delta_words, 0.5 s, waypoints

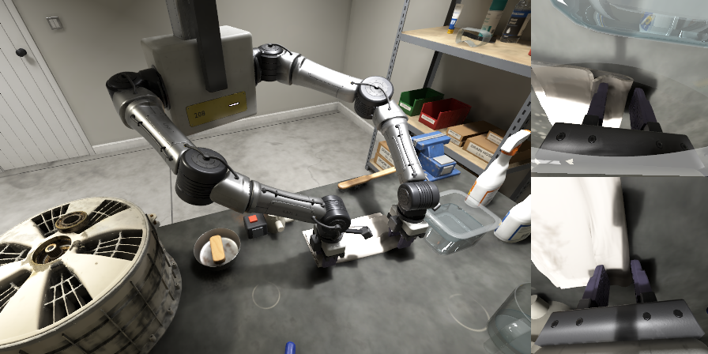R 142 656 443, 0 100 0, 23 0 -97, 34. L 373 656 498, 0 100 -1, 23 -1 -97, 34. Base. Camera 1468, -3 63 78, 100 5 0

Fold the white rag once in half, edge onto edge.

R right 2 down 13 near 10 cw 1 L right 1 down 13 near 7 cw 1 B499500500
